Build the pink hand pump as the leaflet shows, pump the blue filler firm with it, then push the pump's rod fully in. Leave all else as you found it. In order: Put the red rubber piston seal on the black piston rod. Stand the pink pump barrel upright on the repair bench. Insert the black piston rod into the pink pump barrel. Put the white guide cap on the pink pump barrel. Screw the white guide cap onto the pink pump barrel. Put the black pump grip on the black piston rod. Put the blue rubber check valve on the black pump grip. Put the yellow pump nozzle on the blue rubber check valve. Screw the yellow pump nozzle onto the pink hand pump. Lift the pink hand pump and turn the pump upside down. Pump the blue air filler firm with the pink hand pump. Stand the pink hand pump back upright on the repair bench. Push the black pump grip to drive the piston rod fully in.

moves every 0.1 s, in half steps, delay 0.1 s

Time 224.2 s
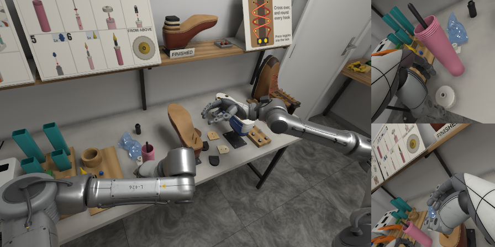C542 R527611382416534458455499589024t515531634i526571635m507571635r489543571e657603335 L480659343500600500592500461070t512492634i525406635m507406635r489457571e426603292

hold
hold
L499504497e503492504
L499512497e501490503
L499522497e506482507
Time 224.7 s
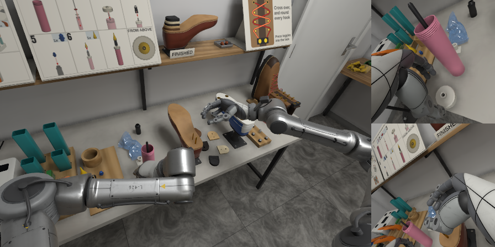C542 R527611382416534458455499589024t515531634i526571635m507571635r489543571e657603335 L480660343500600500592500461070t512492634i525406635m507406635r489457571e426602293

L499532497e506480507
L499538497e507480508
L499540497e509482509
L500536496e511486510
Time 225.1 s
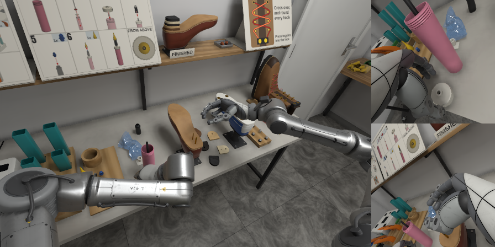C542 R527611382416534458455499589024t515531634i526571635m507571635r489543571e657603335 L480666343500600500592500461070t512492634i525406635m507406635r489457571e426599294

L500528496e506496505
L499518497e504502502
L499510497e502504501
hold
